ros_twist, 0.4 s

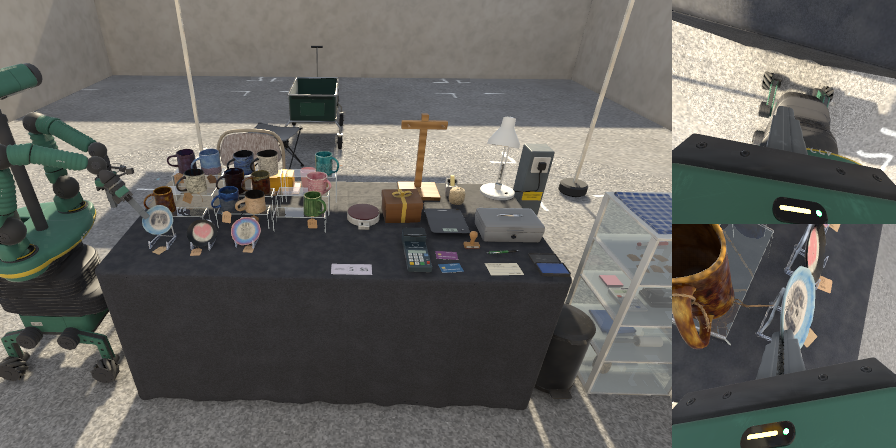R 558 -87 862, 57 -5 -82, 48 -79 38, 4. L 316 114 803, 0 0 -100, 0 -100 0, 0. Base. Camera 1378 -1607 1743, -2 86 -51, 100 3 0

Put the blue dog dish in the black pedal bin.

right_twist: {linear: {x: -0.107, y: -0.071, z: 0.089}, angular: {x: 0.20, y: 0.25, z: -0.40}}
right_gripper: {position: 0.000}
left_twist: {linear: {x: 0.000, y: 0.000, z: 0.000}, angular: {x: 0.00, y: 0.00, z: 0.00}}
left_gripper: {position: 0.000}
cmd_vel: {linear: {x: 0.000, y: 0.000}, angular: {z: 0.000}}
